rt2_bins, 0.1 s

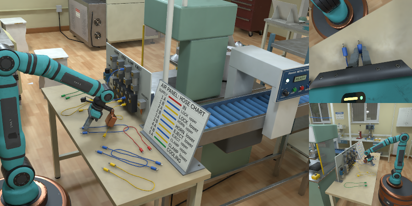R 447 -57 19, -41 26 -87, 53 85 0, 12. Camera -533 -1411 984, 68 59 -44, 68 -73 5

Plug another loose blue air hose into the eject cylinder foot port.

0 133 126 141 124 132 103 255
